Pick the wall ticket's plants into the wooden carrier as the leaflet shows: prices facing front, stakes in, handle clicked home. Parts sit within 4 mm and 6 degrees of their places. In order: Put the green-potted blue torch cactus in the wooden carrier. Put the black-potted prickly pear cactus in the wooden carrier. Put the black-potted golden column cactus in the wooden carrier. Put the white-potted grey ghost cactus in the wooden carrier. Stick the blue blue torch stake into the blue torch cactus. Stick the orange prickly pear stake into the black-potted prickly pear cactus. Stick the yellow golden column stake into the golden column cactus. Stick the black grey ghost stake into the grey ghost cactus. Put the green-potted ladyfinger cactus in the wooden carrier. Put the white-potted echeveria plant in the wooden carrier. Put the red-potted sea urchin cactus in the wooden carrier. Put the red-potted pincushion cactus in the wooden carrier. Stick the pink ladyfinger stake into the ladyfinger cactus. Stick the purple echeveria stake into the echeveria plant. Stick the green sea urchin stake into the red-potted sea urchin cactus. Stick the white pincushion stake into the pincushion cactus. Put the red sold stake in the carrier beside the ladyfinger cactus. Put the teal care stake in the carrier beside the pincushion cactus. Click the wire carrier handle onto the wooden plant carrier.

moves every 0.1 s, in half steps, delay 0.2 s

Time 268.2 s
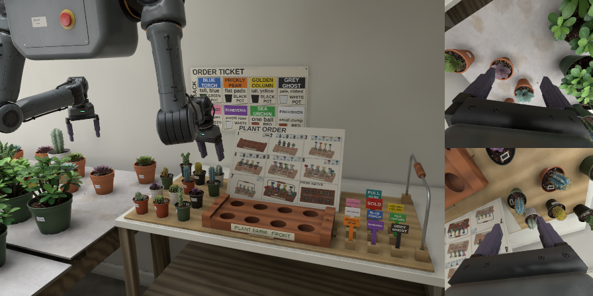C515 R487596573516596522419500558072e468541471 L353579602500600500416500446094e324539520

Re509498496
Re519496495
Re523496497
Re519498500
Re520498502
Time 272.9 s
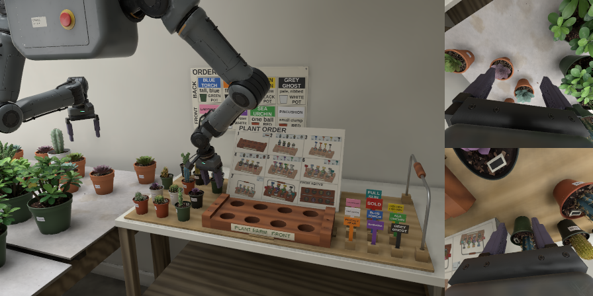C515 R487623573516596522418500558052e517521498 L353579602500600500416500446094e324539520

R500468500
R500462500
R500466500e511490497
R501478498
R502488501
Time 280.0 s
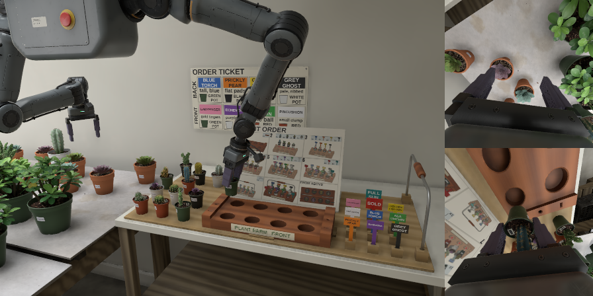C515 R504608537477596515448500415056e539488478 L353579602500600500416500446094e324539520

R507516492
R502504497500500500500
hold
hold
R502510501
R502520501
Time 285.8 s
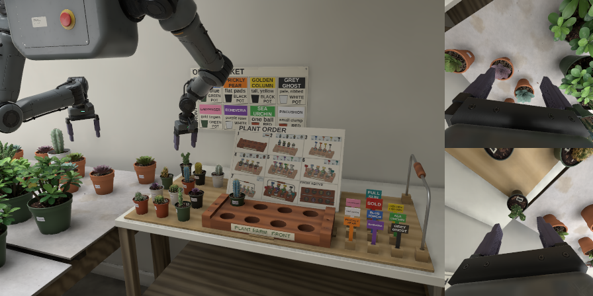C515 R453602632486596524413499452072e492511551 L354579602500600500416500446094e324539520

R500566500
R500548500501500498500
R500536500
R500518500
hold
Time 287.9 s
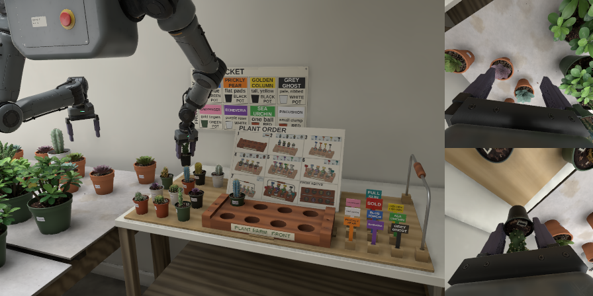C515 R453607631487596524413500451056e491511551 L354579602500600500416500446094e324539520

R497484501
hold
R500500500
hold
hold
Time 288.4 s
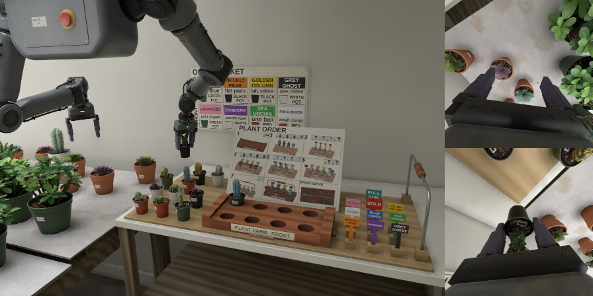C515 R453600632487596524413500451056e493510551 L353579602500600500416500446094e324539520

hold
R505486491
R514472480500498500500
R524474468500488500500
R527482458500476500500
R529490455499468502500
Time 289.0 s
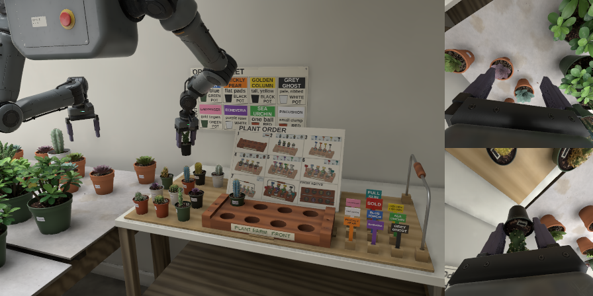C515 R456596628486596524415500448056e499510547 L353579602500600500416500446094e324539520

R532494454499464502500
R531498456500464500500
R529500455500462500500
R529500455500462500500
R532498454500464500500
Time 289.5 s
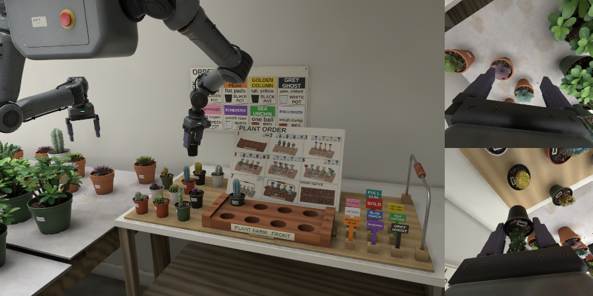C515 R464595615479596517437500423056e511507539 L353579602500600500416500446094e324539520

R530500453500464500500
R530500453498462499500
R532500454498462499500e528478484
R532500454499464502500
R532500454499464502500
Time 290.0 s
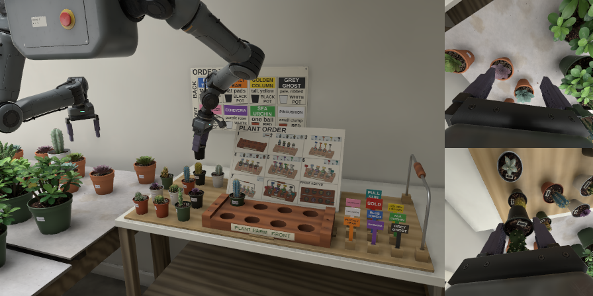C515 R472594603475596510465500406056e518504534 L353579602500600500416500446094e324539520

R530500453500462500500
R532498454500462500500
R534498455500464500500
R532500454500462500500
R532500454500462500500
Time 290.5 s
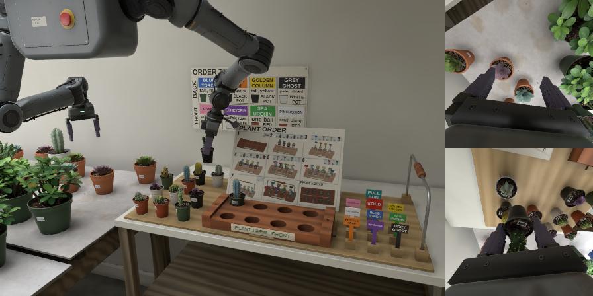C515 R482594589473596499504500400056e526499527 L353579602500600500416500446094e324539520

R532500454500464500500
R532500454500464500500
R532500454498464499500
R535500453498462499500
R534500455500462500500
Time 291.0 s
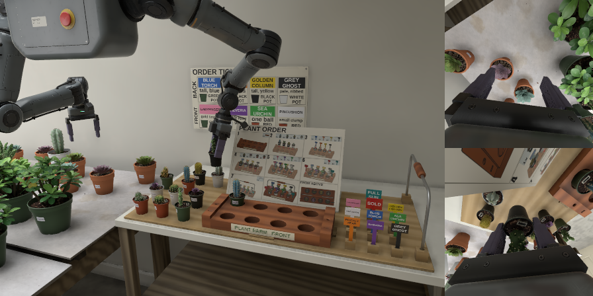C515 R491594576475596489538500408056e531495522 L353579602500600500416500446094e324539520

R535500453500464500500
R534500455500464500500
R534500455500462500500
R534498455500462500500
R535498453498464499500
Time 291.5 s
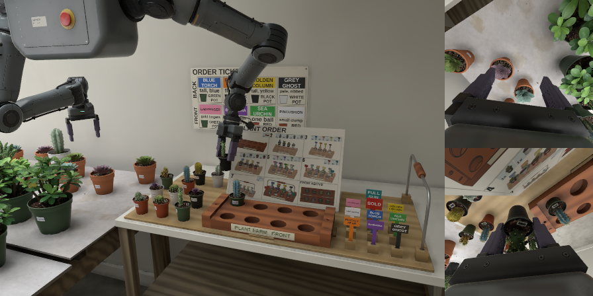C515 R500595563480596481569500428056e535491517 L353579602500600500416500446094e324539520

R535500453500464500500
R534500455499464502500
R534500455500462500500
R533500457500462500500
R535500453500464500500
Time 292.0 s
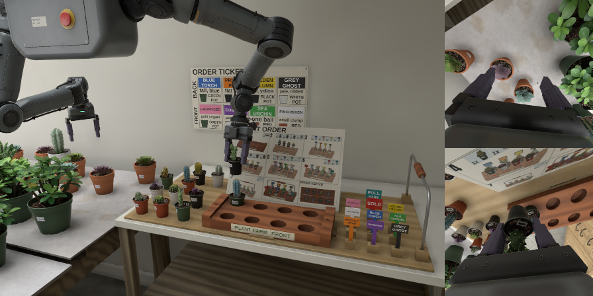C515 R510594550488596476590500457056e538487510 L353579602500600500416500446094e324539520

R536500456500464500500e512480477
R536500456500462500500
R534502458500462500500
R534506455498464499500
R533512457500464500500
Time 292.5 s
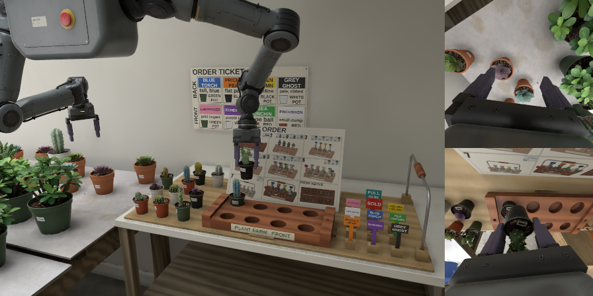C515 R519595538498596473600500492056e541483503 L353579602500600500416500446094e324539520

R536526456500468500500
R533542457500476500500
R523564469500488500500
R512576484
R503564495
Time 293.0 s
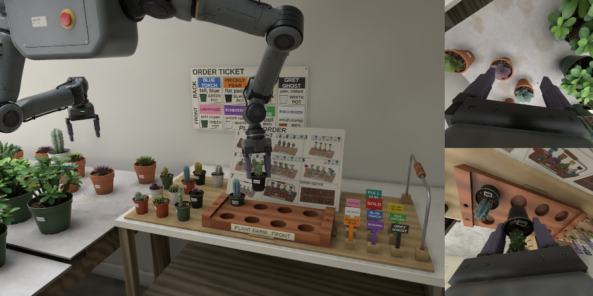C515 R528605527504596472599500517056e541484498 L354579602500600500416500446094e324539520

R501544498
R502534501
R500530500
R500528500
R500524500
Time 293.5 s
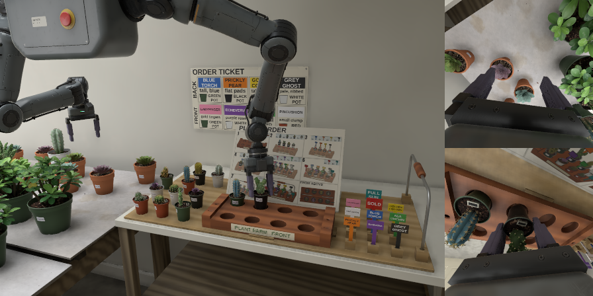C515 R528617526504596473599500517056e538491502 L354579602500600500416500446094e324539520

R500514500
hold
hold
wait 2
R500500500500498500516
hold
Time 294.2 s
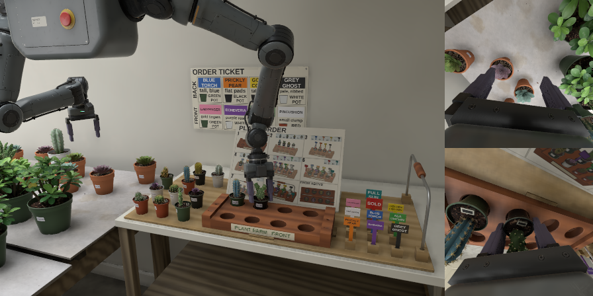C515 R528621526504596473599500517056e536494503 L353579602500600500416500446094e324539520

hold
hold
hold
hold
R500490500
R500472500
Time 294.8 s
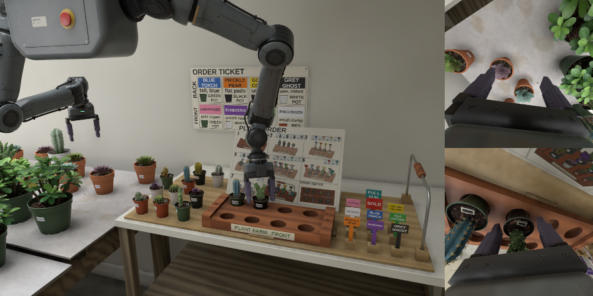C515 R528621526505596473598500517072e536494503 L353579602500600500416500446094e324539520

R502448501
R500424500
R487414506
R464420521502498501500
R439444536503494502500e506480513
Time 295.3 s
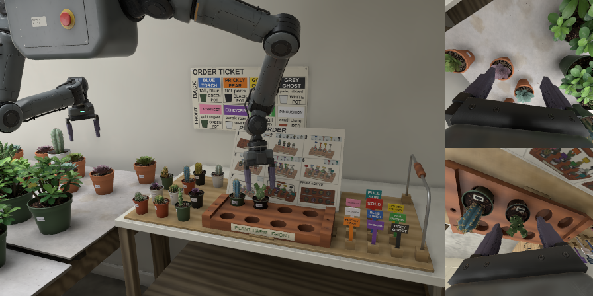C515 R527605526505596473598500517072e541485497 L354579602500600500416500446094e324539520

R419474547505492503500
R406492553508490502500
R404500555508490502500
R407502554507490504500
R407500554507488504500
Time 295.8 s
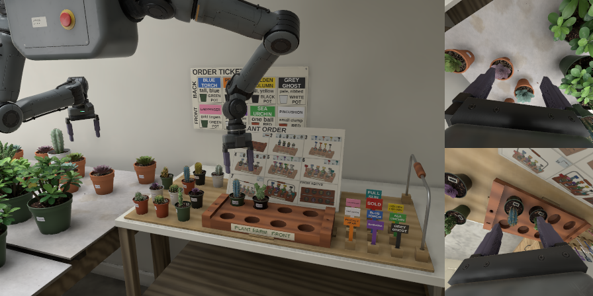C515 R506598539505598480597500525072e539487507 L353579602500600500416500446094e324539520

R410500561508488502500
R415502568510490503500
R428500578510490503500e462516573
R440500585508490502500
R453500598508490502500
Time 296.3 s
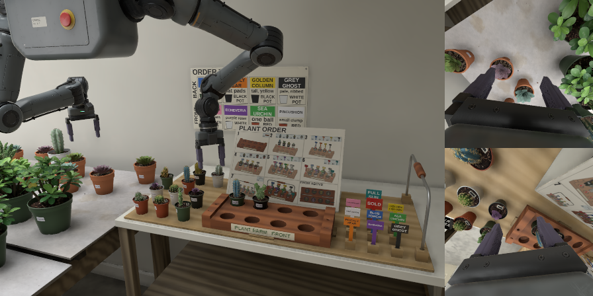C515 R484598555504599487594501534072e532493521 L353579602500600500416500446094e324539520

R466500603509490505500
R477500605509488505500
R483500606508488502500
R483500604508490502500
R485502600510490503500
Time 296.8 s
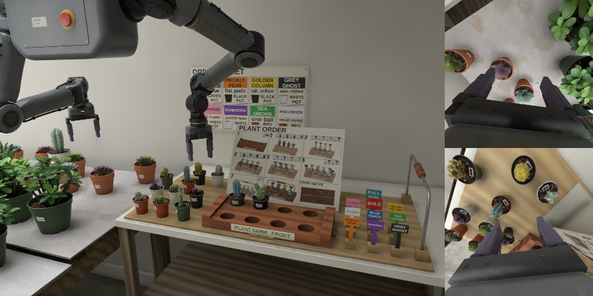C515 R473598585501600495589501545072e518495542 L354579602500600500416500446094e324539520

R491508578
R494516550504498500500
R496516526
hold
hold
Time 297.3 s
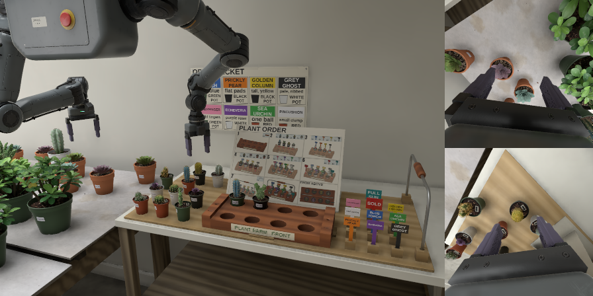C515 R471601604500600500587500549072e508496551 L353579602500600500416500446094e324539520

R500500500
R500500500
R500508500
R500524500
R498546499
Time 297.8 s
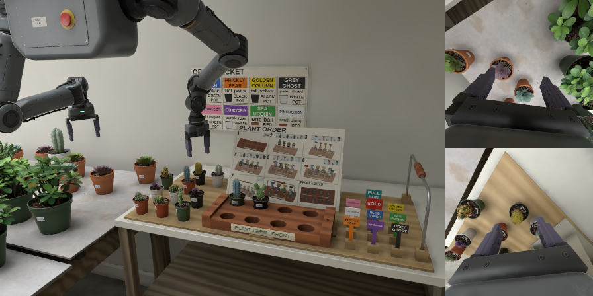C515 R471601604500600501587500549072e508496551 L353579602500600500416500446094e324539520

R497568501
R499572502
R500562500
R500548500
R502538501
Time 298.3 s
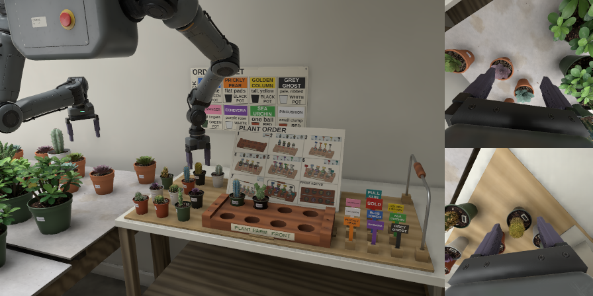C515 R470616604500600500587500549072e501503552 L353579602500600500416500446094e324539520

R500526500
hold
hold
R501500498500500500480
R500500500
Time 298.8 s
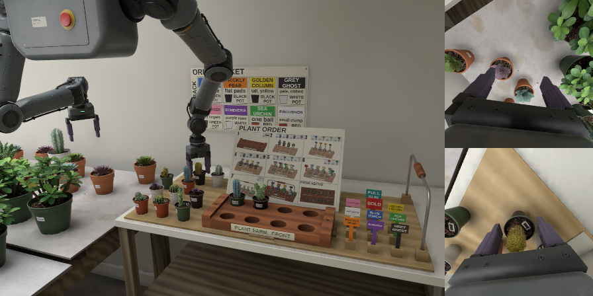C515 R470624604500600501587500549072e495507552 L353579602500600500416500446094e324539520

hold
hold
hold
hold
R500498500
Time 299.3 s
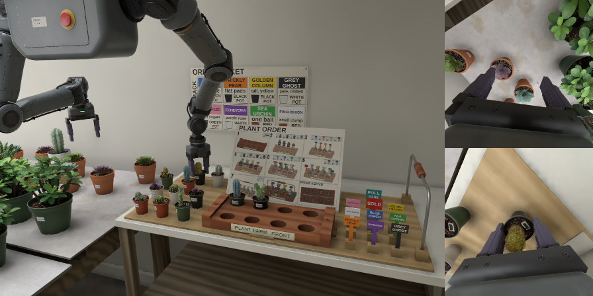C515 R470624604500600501587500549056e495507552 L353579602500600500416500446094e324539520

R500484500
R500464500
R502440501
R502422501
R500416500
R500420500
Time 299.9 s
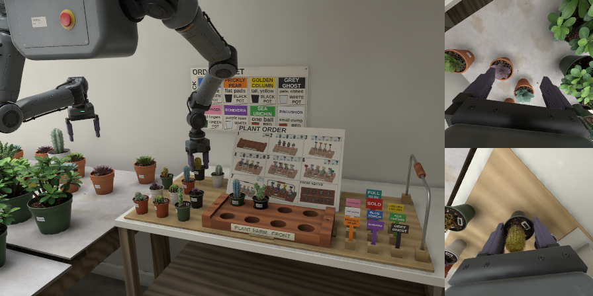C515 R470614604500600501587499549056e503501552 L353579602500600500416500446094e324539520

R500438500
R500460500
R500482500
hold
hold
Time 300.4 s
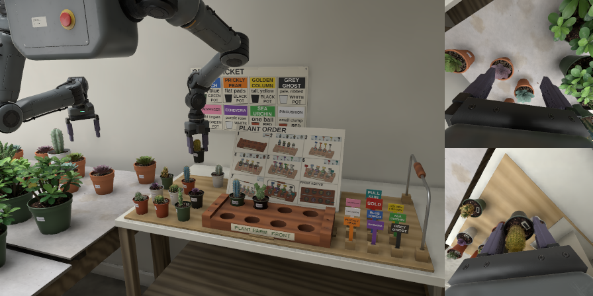C515 R471597604500600501587500549056e510494551 L353579602500600500416500446094e324539520

hold
R506484494
R515470483
R537470461500498500500
R557480439498494499500
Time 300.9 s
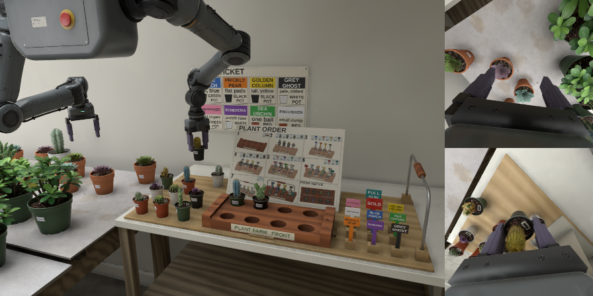C515 R472593603500600501587500549056e512493550 L353579602500600500416500446094e324539520

R568490424500494500500
R573498420499494502500
R574500418499494502500
R573500420500494500500
R571500419500494500500
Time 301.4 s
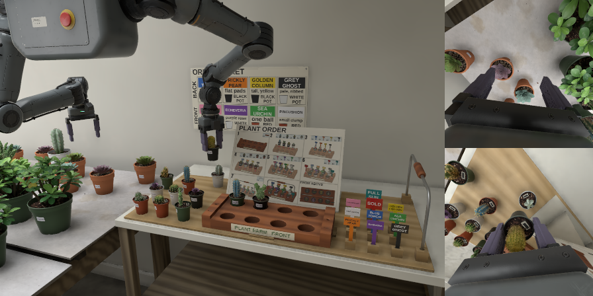C515 R490591583500600501584500554056e530488530 L353579602500600500416500446094e324539520

R571500419500494500500
R573500420498494499500
R573500420
R573500420500496500500
R574500418500494500500
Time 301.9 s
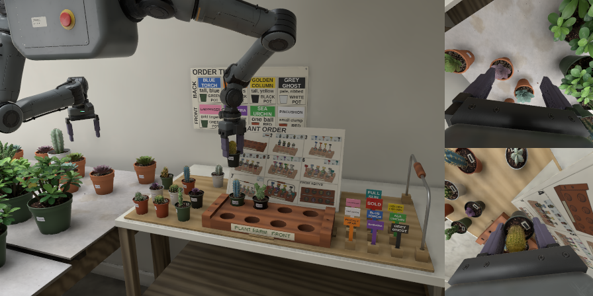C515 R510591560500600500582500558056e541481506 L353579602500600500416500446094e324539520

R573500420500494500500
R573500420500494500500
R573500420500494500500
R573500420500494500500
R572502422500494500500
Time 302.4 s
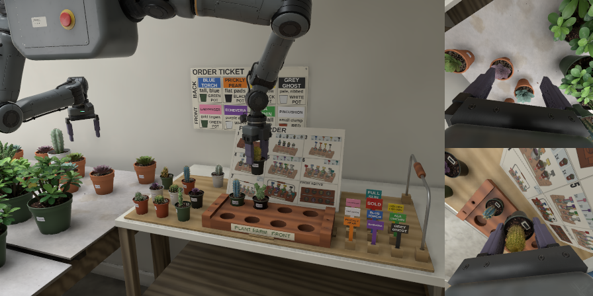C515 R531591538500600500578500563056e543473483 L353579602500600500416500446094e324539520

R571512424500494500500
R555540439
R537570457
R518586481e503534539
R506584494
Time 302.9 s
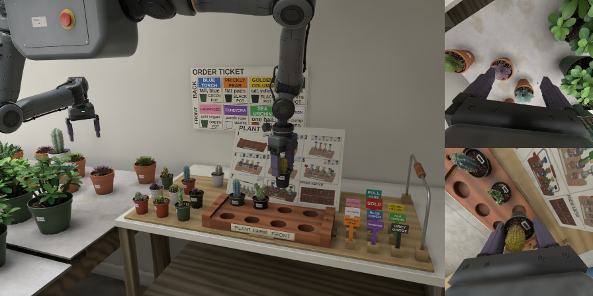C515 R546597521500600500575500566056e542469473 L354579602500600500416500446094e324539520

R501564503
R498546499
R500534500
R500530500
R499528502
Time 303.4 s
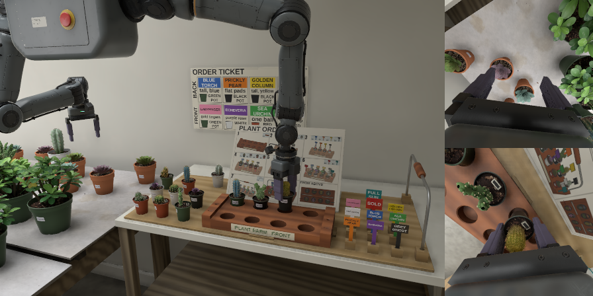C515 R548616519500600500575500566056e542480484 L353579602500600500416500446094e324539520

R500524500
R500514500
hold
R500500500500498500500
hold
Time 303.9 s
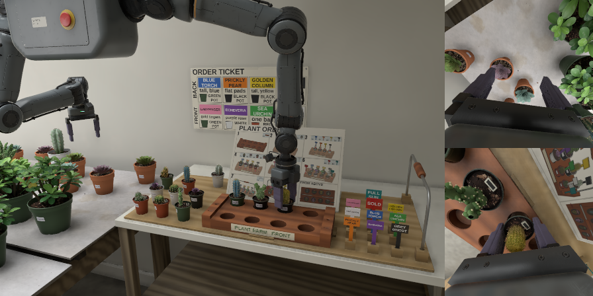C515 R548622519500600500575500566056e541484486 L353579602500600500416500446094e324539520

hold
R500500500500500500516
hold
hold
hold
hold
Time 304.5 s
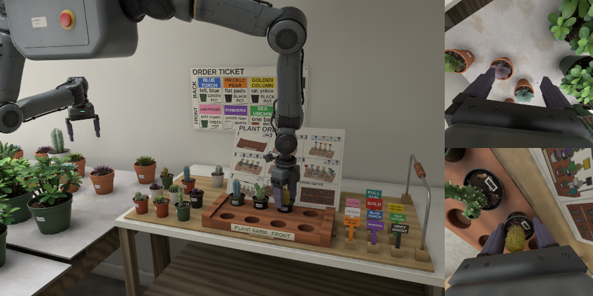C515 R548622519500600500575500566070e541484487 L353579602500600500416500446094e324539520

hold
R500496500
R500482500
R500462500
R499436502
R492418505500502500500
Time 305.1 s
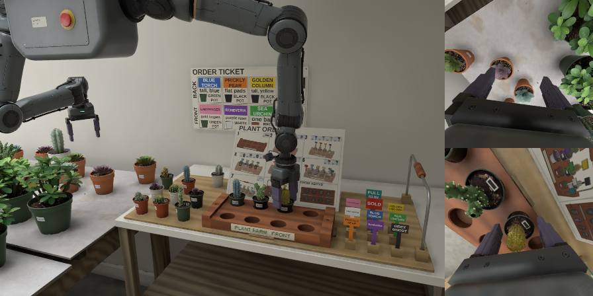C515 R548620519500600500575500566072e541483486 L353579602500600500416500446094e324539520

R469420517500506500500
R443432529499510502500
R422458542499518502500
R411480547500524500500
R407494551500526500500
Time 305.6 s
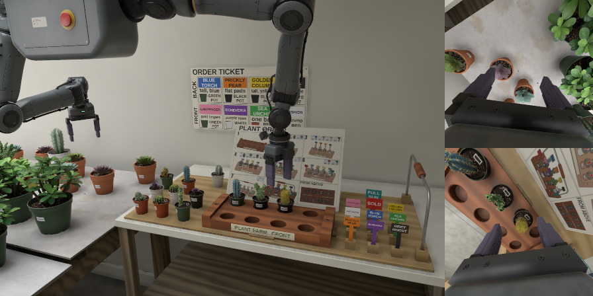C515 R539599524500600500579500562072e543472477 L354579602500600500416500446094e324539520

R406500549500526500500e501528554
R406500549500528500500e498530562
R408500550500528500500e496532565
R406500549499526502500
R408500550499526502500
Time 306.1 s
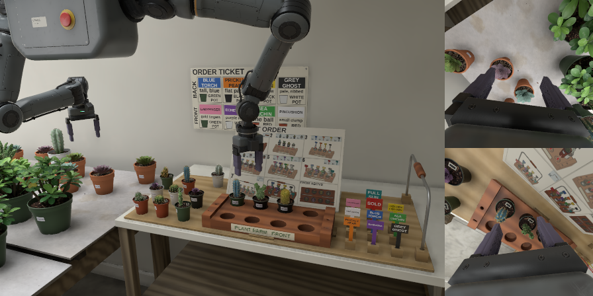C515 R513598537501600501592499539072e543479491 L353579602500600500416500446094e324539520

R409500551500526500500
R413502556500526500500
R425502567500526500500
R441500584500528500500
R469498595500528500500
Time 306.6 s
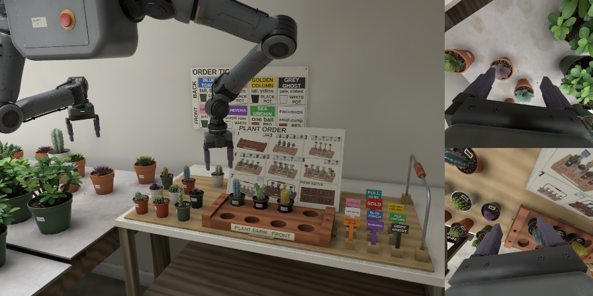C515 R491598550500600500598500518072e538489508 L353579602500600500416500446094e324539520

R494498601500526500500
R515500600500526500500
R527500600500526500500e471498557
R530504595500524500500e470496554
R528506586500520500500
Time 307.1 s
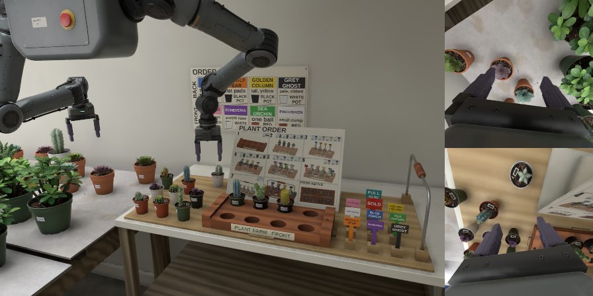C515 R485598579500600500599500489072e527494531 L353579602500600500416500446094e324539520

R520512561501512498500
R512516535
R505512515
hold
hold
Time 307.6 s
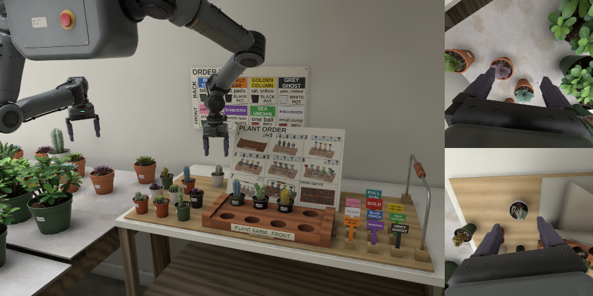C515 R490601596501600500597499477072e520495540 L353579602500600500416500446094e324539520

hold
hold
hold
R501500498
hold
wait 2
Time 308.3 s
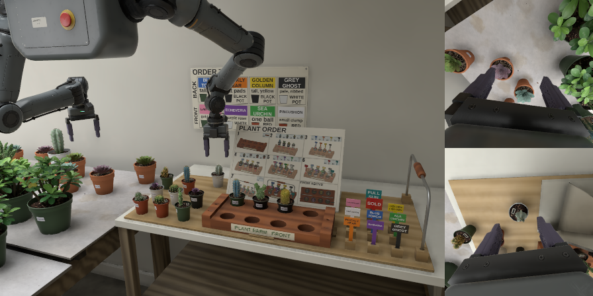C515 R491601596501600500597499477072e520495539 L353579602500600500416500446094e324539520

R500516500
R500536500
R498558499
R499572502
R497568501
R500556500
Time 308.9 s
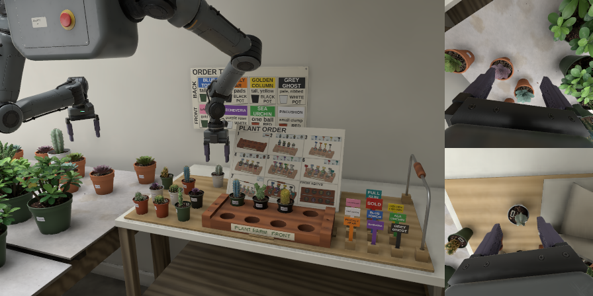C515 R491611596501600500597499477072e515501541 L354579602500600500416500446094e324539520

R502542501
R500530500
R499516502
hold
hold
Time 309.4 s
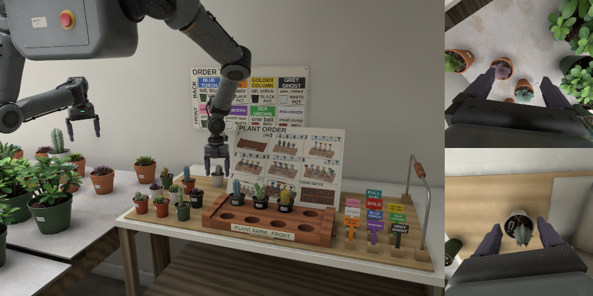C515 R490623596501600500597499477072e509506542 L353579602500600500416500446094e324539520

R500500500500500500479
hold
hold
hold
hold
hold
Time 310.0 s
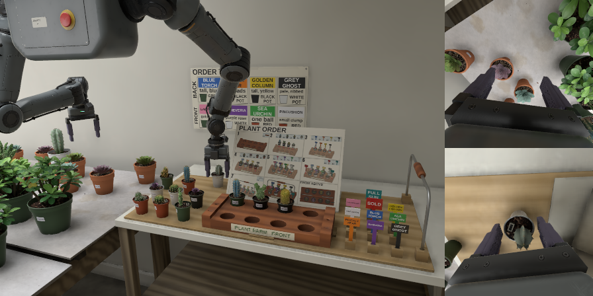C515 R490624596501600500597499477071e509506542 L353579602500600500416500446094e324539520

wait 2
R500498500
R500484500
R500464500
R502440501
R500422500
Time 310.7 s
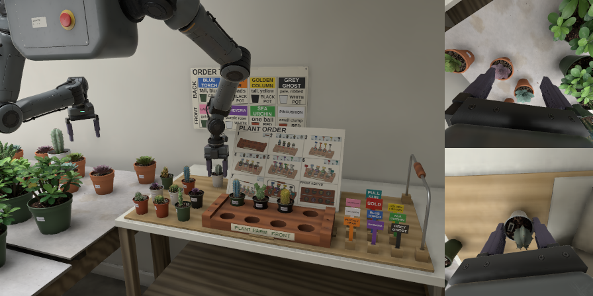C515 R490621596501600500597499477056e512505542 L353579602500600500416500446094e324539520

R500416500
R500420500
R502438501
R500460500
R498482499
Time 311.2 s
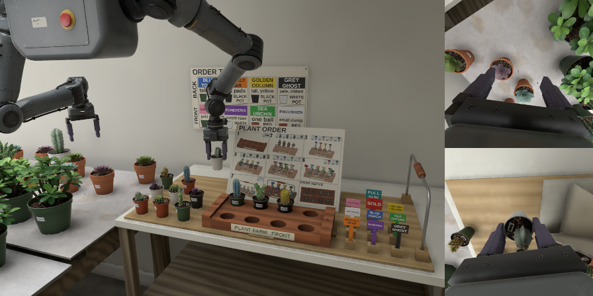C515 R490602596501600501597499477056e520496539 L354579602500600500416500446094e324539520

hold
hold
R499482495
R495464485
R488460458500508500500
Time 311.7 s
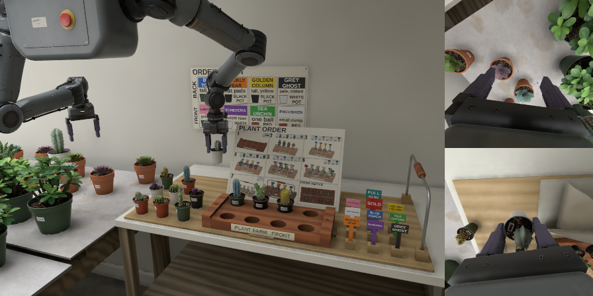C515 R490597596501600500597499477056e522494539 L353579602500600500416500446094e324539520

R476466427499516502500
R470480405499522502500
R470492398500526500500e528500445
R479498394498528499500e528500442
R493500394497528501500e528498433
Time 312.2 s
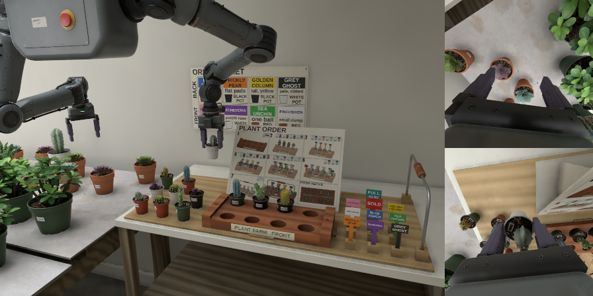C515 R485588578500600501593500464056e531492526 L354579602500600500416500446094e324539520

R521500398499528502500e533488417
R547500409500530500500
R570500425500530500500
R585500439500528500500
R594500447500528500500
